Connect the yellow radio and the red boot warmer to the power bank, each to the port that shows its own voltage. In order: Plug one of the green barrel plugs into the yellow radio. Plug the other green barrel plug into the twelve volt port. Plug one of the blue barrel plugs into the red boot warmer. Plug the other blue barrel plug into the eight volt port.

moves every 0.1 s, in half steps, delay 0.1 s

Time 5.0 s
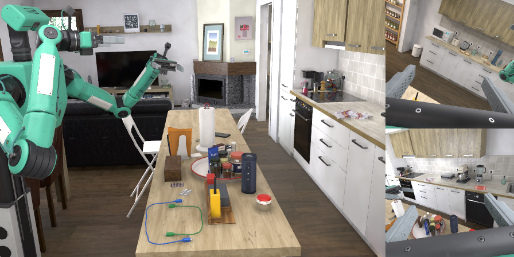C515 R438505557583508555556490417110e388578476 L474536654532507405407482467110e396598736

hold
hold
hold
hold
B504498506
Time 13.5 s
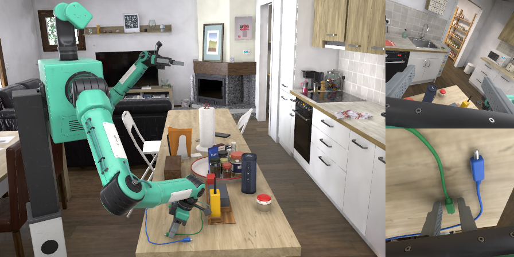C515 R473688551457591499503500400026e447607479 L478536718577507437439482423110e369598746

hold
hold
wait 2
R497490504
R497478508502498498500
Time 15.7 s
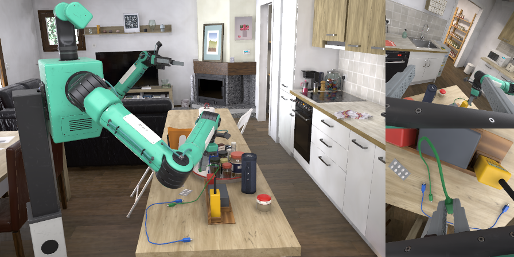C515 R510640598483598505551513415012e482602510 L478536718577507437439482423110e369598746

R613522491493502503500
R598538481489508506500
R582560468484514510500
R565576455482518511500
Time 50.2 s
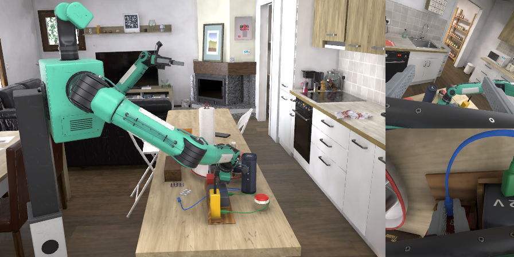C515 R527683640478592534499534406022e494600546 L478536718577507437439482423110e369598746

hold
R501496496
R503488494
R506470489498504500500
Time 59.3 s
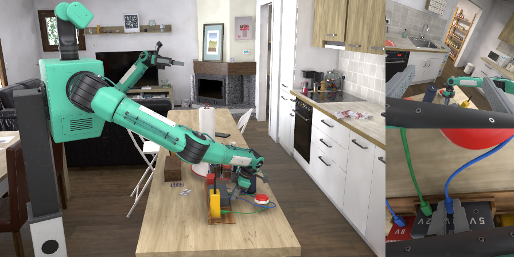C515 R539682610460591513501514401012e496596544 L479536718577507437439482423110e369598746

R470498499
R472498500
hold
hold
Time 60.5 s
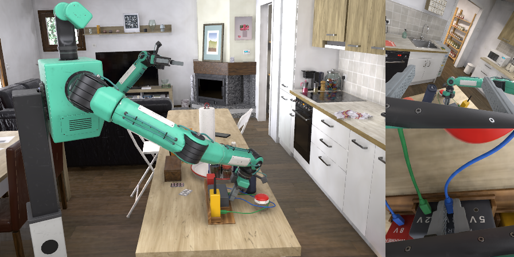C515 R538682610459590513501514401012e496596545 L478536718577507437439482423110e369598746

R484496498
R488496498
R494498499500498502515
hold
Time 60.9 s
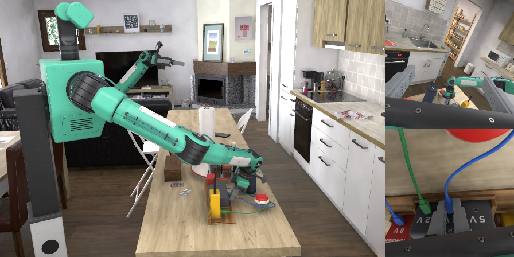C515 R538682610460591513501514401012e496596543 L479536718577507437439482423110e369598746

R496496499
hold
R502498498
R505492497
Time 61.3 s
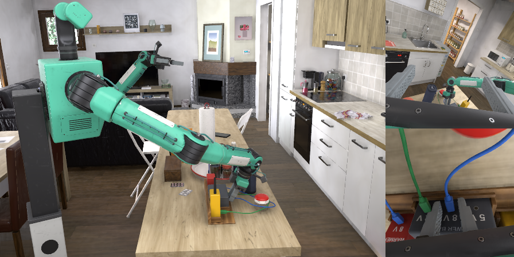C515 R538682610459591512501514401027e496596545 L478536718577507437439482423110e369598746

R507478495498500500507
R513454492
R518432489496500499521
R524408486492500501500
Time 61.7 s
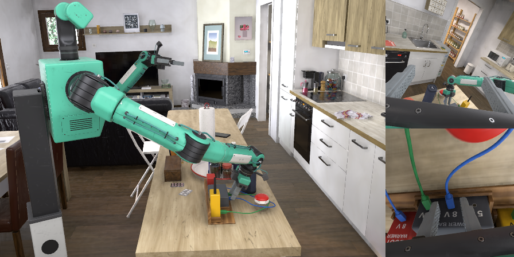C515 R540677609459591512501513401034e497594544 L478536718577507437439482423110e369598746

R527392484488500500518e527444498
R522390485486500500500e526442500
R518398487486500500507e520448503
R512420490490500500500
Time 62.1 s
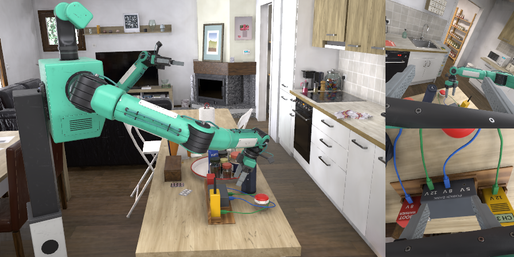C515 R545657606460591505501506400070e502584541 L478536718577507437439482423110e369598746

R507446491494500501500
R503472494
hold
hold
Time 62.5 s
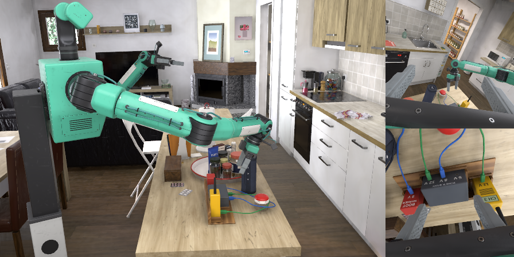C515 R548644605459591500501500400077e504578540 L478536718577507437439482423110e369598746

hold
R496498497
hold
hold
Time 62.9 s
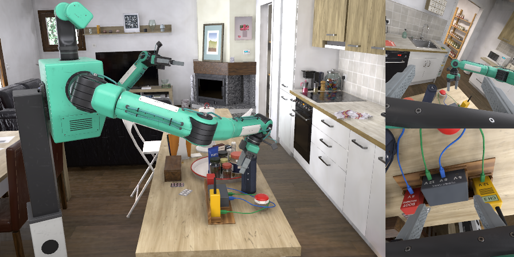C515 R548644605459591500501500400077e504578540 L478536718577507437439482423110e369598746

hold
hold
hold
hold
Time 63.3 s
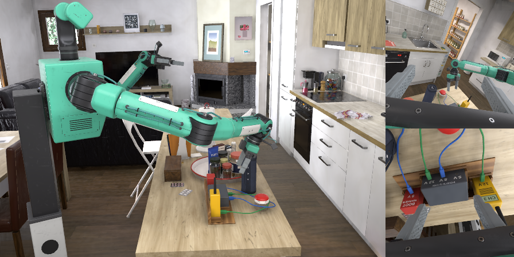C515 R548644605459591500501500400077e504578540 L478536718577507437439482423110e369598746

done
